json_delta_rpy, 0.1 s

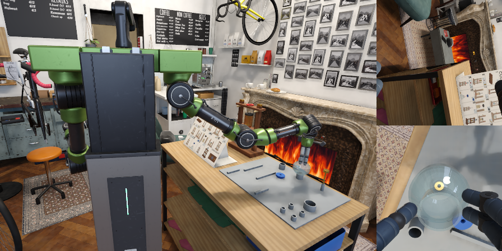R 92 -920 127, -1 0 -100, -77 64 1, 51, tips 0 -34 145, 12 34 146, -12 34 147. L 610 195 184, 57 -72 -40, -10 -54 84, 126, tips 0 75 145, 12 -74 147, -12 -74 147. Base. Camera -861 -97 657, 94 -17 -31, -17 -99 2

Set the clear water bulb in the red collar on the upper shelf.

{"right": {"grip": 0.34, "thumb": {"thumb_x": 0.0, "thumb_y": 1.5, "thumb_z": 0.0}, "index": {"index_x": 0.0, "index_y": -1.5, "index_z": 0.0}, "middle": {"middle_x": 0.0, "middle_y": -1.5, "middle_z": 0.0}}}
